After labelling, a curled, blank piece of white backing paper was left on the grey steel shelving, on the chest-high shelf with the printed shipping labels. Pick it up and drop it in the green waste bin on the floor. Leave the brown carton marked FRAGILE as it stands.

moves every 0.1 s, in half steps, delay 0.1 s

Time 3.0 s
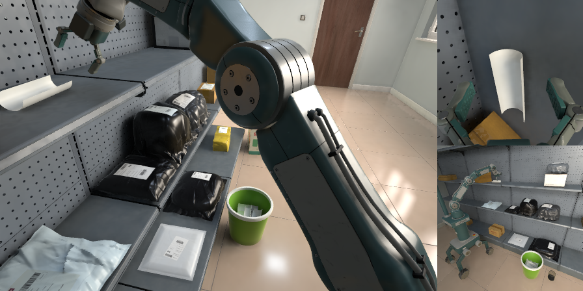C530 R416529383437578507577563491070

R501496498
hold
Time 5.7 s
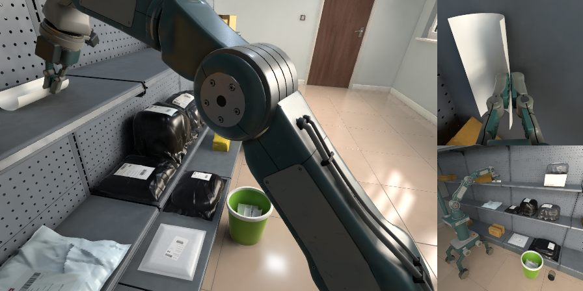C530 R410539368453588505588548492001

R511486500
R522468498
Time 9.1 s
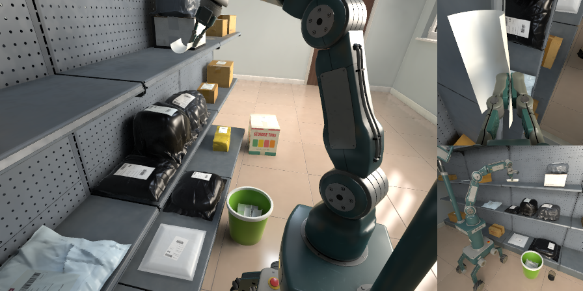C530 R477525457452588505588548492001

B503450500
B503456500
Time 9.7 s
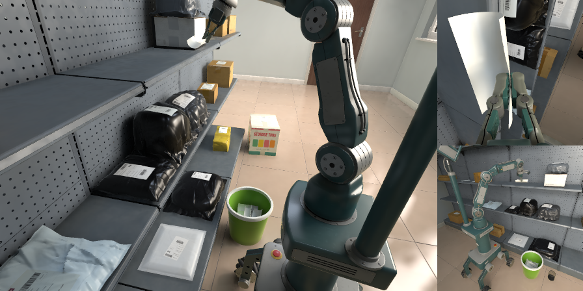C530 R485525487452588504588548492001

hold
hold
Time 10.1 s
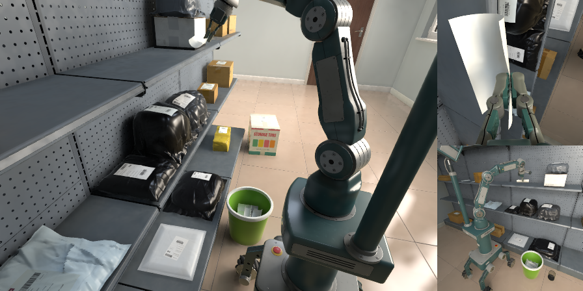C530 R486525488453588505588548492001

hold
B500500500
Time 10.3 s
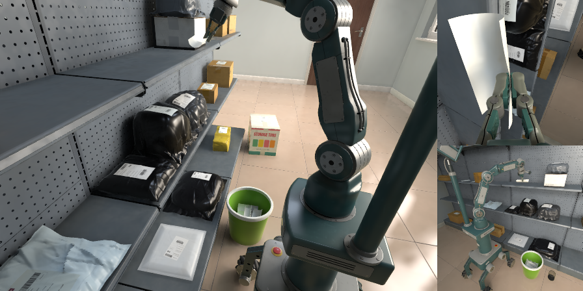C530 R485525488453588505588548492001

R503496499
hold
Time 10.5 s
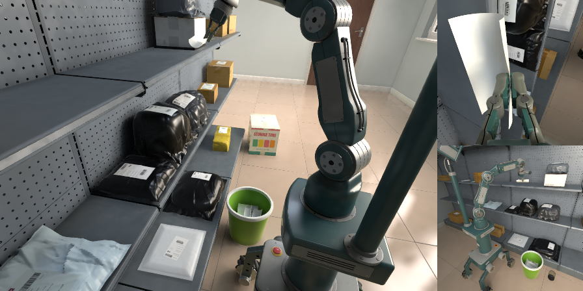C530 R486525488453588505588548492001

hold
hold
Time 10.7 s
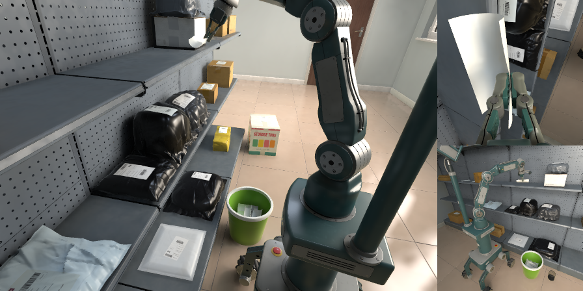C530 R486525488453588505588548492001

hold
R528506500503500499500
R554518505504502495500
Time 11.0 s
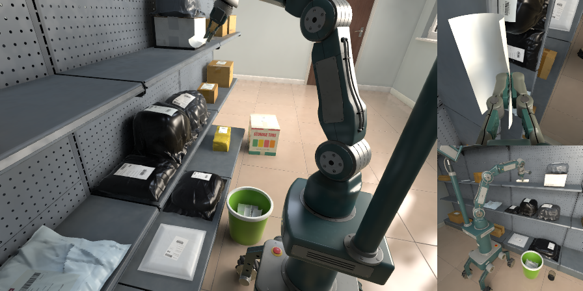C530 R486525488453588505588548492001

R565542511507502494500
R565570515509504493500
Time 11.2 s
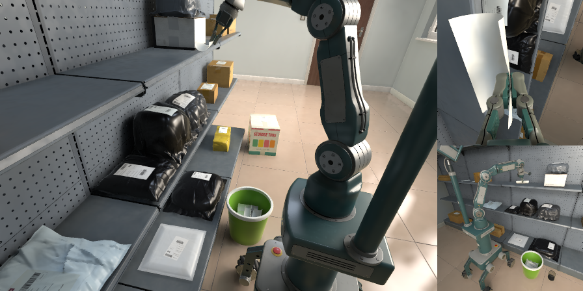C530 R493528489454589507588546492001

R560586518513506490500
R555590518513506488500
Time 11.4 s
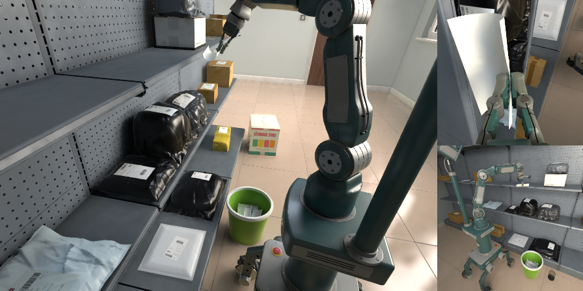C530 R500538491457590511590544493001

R548592519513506488500
R546592521514508486500
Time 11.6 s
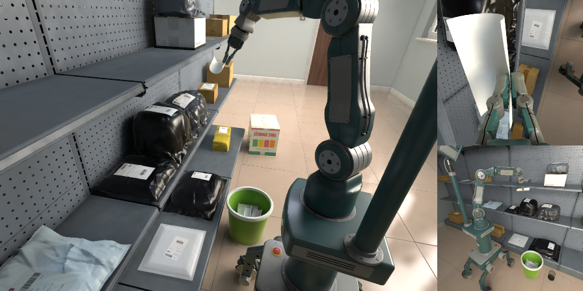C530 R505548493461591517591540493001

R544592520514508486500
R543594522514508486500
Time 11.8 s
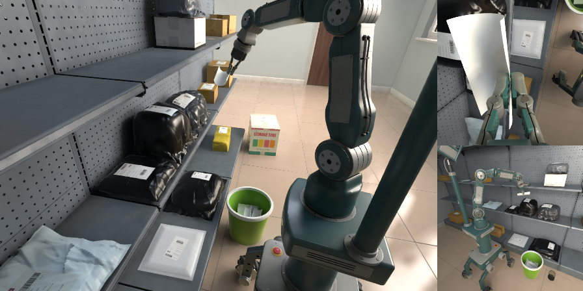C530 R510559496467592523593536492001

R541596521512508487500
R539596520509506489500
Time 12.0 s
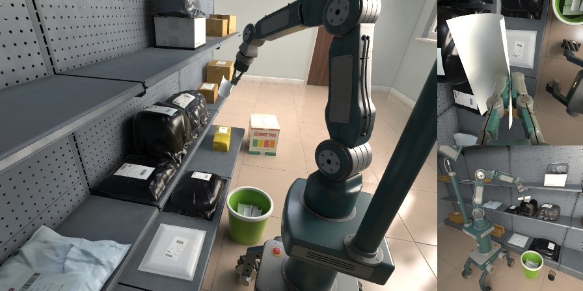C530 R516573499473592529595531490001

R539596522507506488500
R536596523504506489500
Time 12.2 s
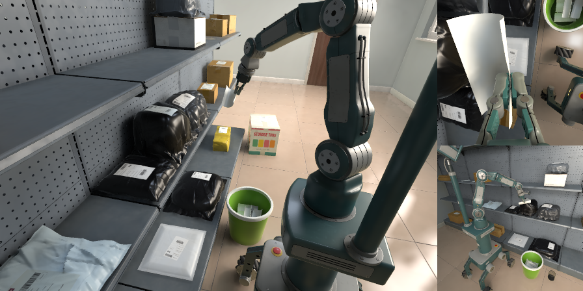C530 R519581501477592531596528490001

R536596523503504493500
R537596521500502494500
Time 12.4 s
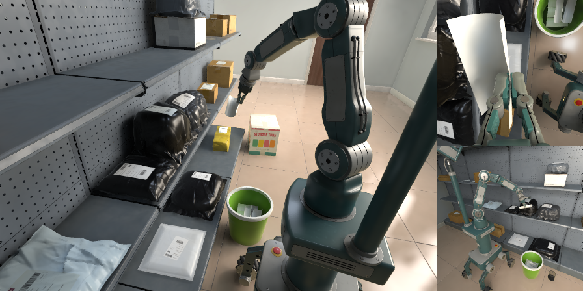C530 R522592503481592533596524488001

R535596520497502492500
R532598522496502494500
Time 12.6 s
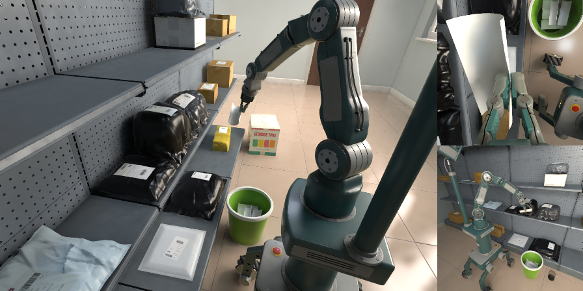C530 R526603506483593532597522487001

R532598522496502494500
R534596522496502494500
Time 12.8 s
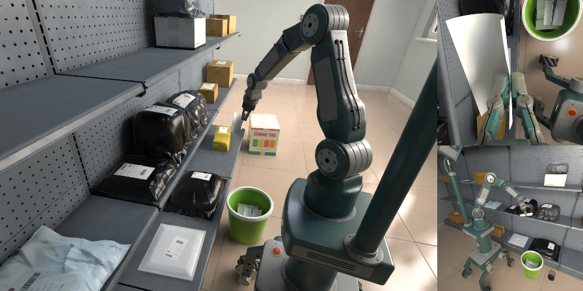C530 R530615509485594531597520486001

R532596523495500496500
R532598523497500497500
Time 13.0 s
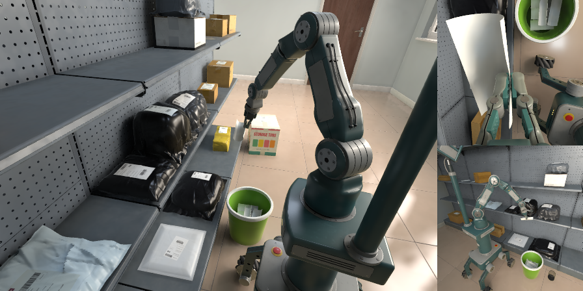C530 R533626511488595529597517485001

R530596521497502497500
R530596521495502496500
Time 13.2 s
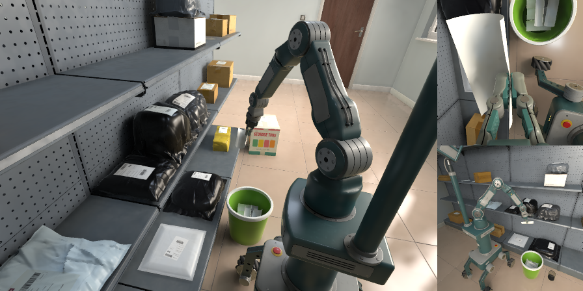C530 R537637514489595528598516485001

R530598523
R530598523497500497500
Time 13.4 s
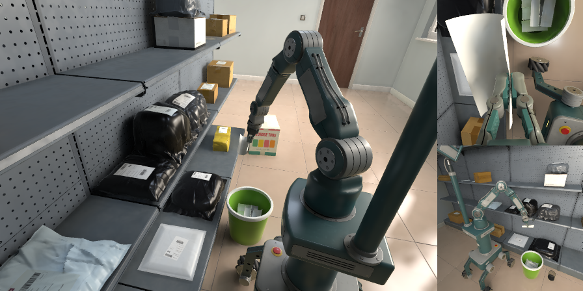C530 R541652517490596525598514484001

R528596522497502497500
R528596522497502497500
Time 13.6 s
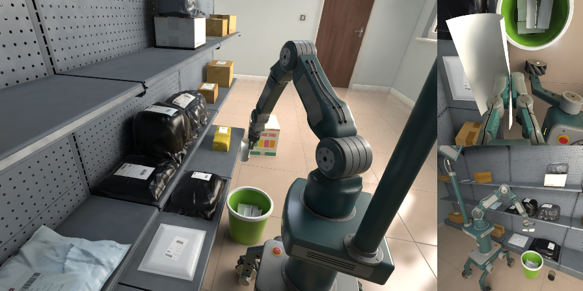C530 R543660519492597524598513484001

R526598521
R525598523499500497500
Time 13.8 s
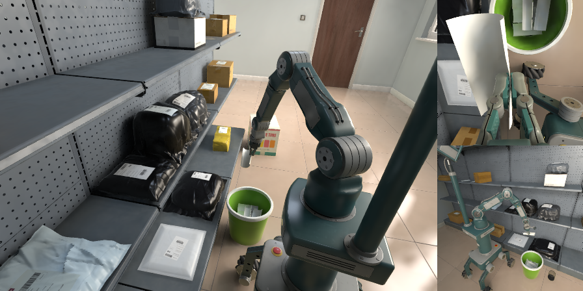C530 R546671522493597523598511483001

R525598523
R525596523501502498500
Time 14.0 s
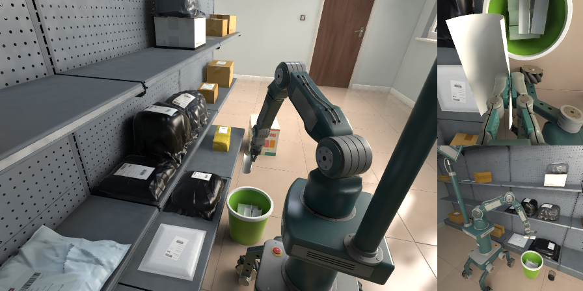C530 R549686526494597522598510483001

R525596523501502498500
R523596522
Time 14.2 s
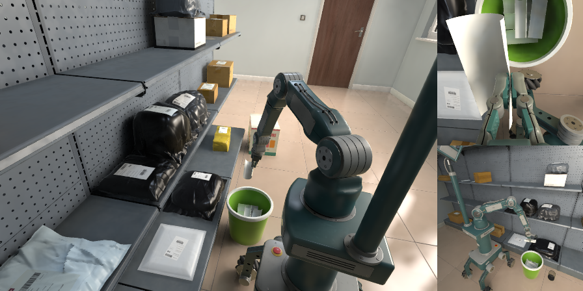C530 R551694528494597522598510482001

R522598522503500499500
R521598523
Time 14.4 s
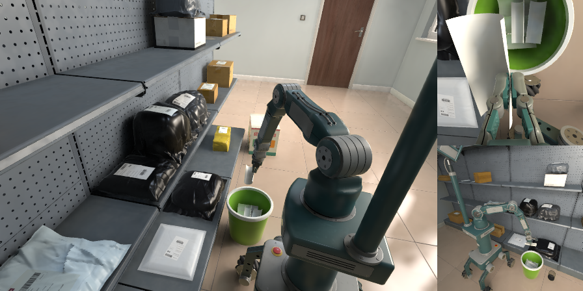C530 R554706530495597522598509482001

R518598525504500500500
R518598525508502501500
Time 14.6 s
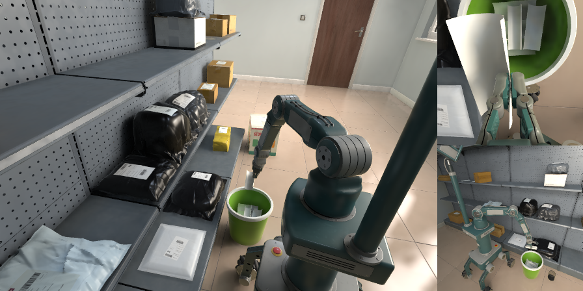C530 R556720534495597523598509482001

R516600524511502500500
R513598522513500501500
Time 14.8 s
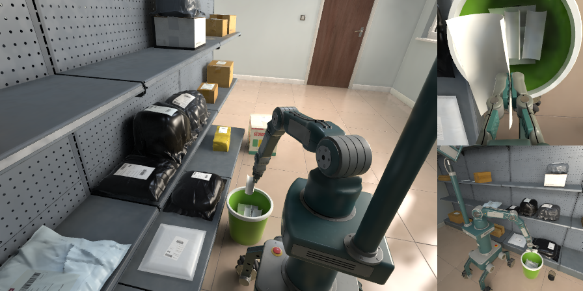C530 R558729536495597525598510482001

R509588521514500502500
R506576517514500502500
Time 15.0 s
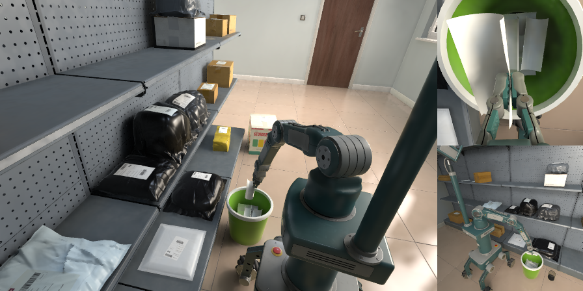C530 R559740538495596529598511482001

R503558514512500503500
R500540511510500502500
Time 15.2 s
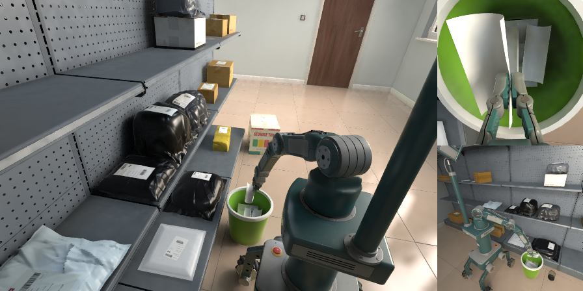C530 R560750540494594534598512483001

R500518506
hold
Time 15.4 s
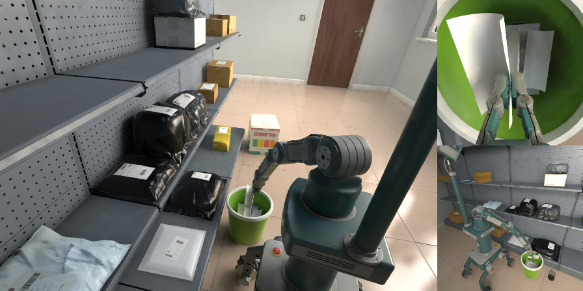C530 R560753541494593536598513484001

hold
hold
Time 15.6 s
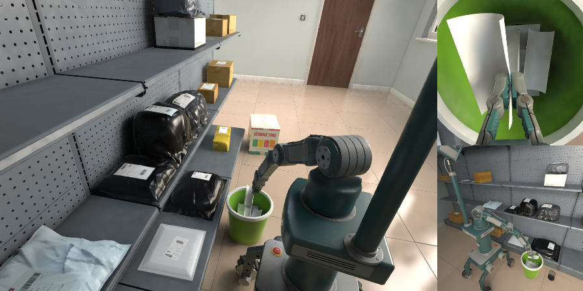C530 R560753541494593536598513484001

hold
hold
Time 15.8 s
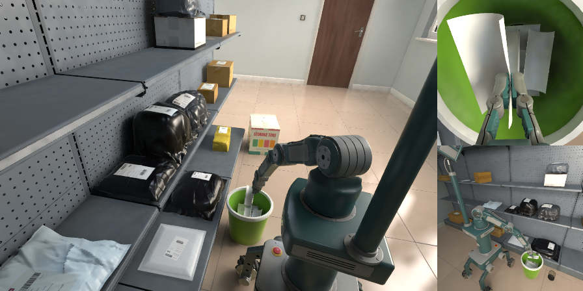C530 R560753541494593537598513484001

R498496499
hold
